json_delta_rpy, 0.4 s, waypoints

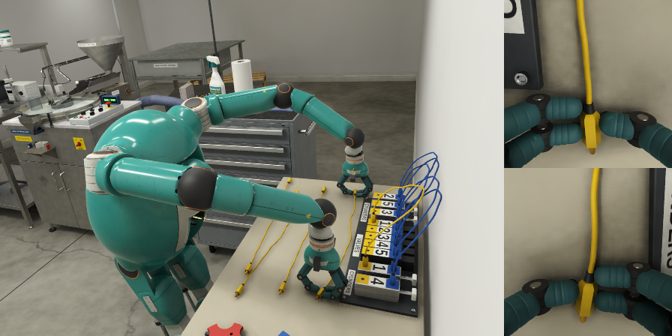R 578 -165 -2, 1 -7 -100, 100 -8 1, 11, tips 0 -15 128, 12 13 129, -12 12 130. L 585 358 -2, 3 7 -100, -100 0 -3, 12, tips 0 17 128, 12 -12 129, -12 -12 130. Base. Camera 763 -923 737, -38 82 -43, 92 37 -10

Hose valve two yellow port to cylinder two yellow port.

{"right": {"position": {"x": -0.8, "y": 0.0, "z": -6.4}, "rotation": {"roll": 0.4, "pitch": 0.2, "yaw": 0.2}, "grip": 0.07, "thumb": {"thumb_x": 0.0, "thumb_y": 2.8, "thumb_z": -1.0}, "index": {"index_x": 0.0, "index_y": -2.6, "index_z": 0.1}, "middle": {"middle_x": 0.0, "middle_y": -2.6, "middle_z": -2.0}}, "left": {"position": {"x": -1.8, "y": 0.4, "z": -7.3}, "rotation": {"roll": 0.0, "pitch": 0.7, "yaw": -0.2}, "grip": 0.11, "thumb": {"thumb_x": 0.0, "thumb_y": 2.6, "thumb_z": 1.9}, "index": {"index_x": 0.0, "index_y": 4.7, "index_z": 1.9}, "middle": {"middle_x": 0.0, "middle_y": -2.5, "middle_z": 0.0}}, "base": {"forward": 0.0, "left": 0.1, "turn_left": 0.0}}
